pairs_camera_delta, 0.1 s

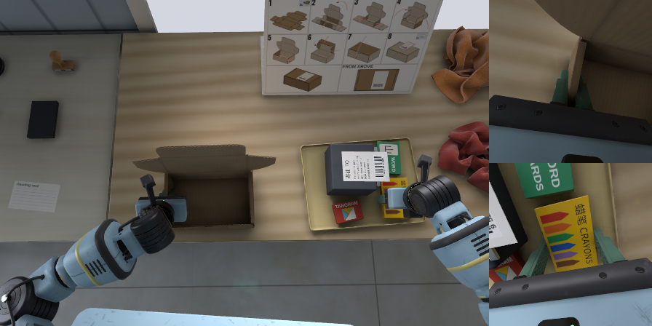R 391 95 1015, 0 12 99, 100 -1 0, 70. L -193 79 1005, -2 -29 96, 100 -3 2, 9. Base. Camera 1023, 0 -27 -96

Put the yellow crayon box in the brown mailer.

R: position x=+1 y=-3 z=-15 rotation rx=+0.1 ry=+0.0 rz=+0.0 grip=-3 | L: position x=+0 y=+0 z=+1 rotation rx=+0.0 ry=-0.3 rz=+0.0 grip=-3 | base forward=+0 left=+0 turn_left=+0.0
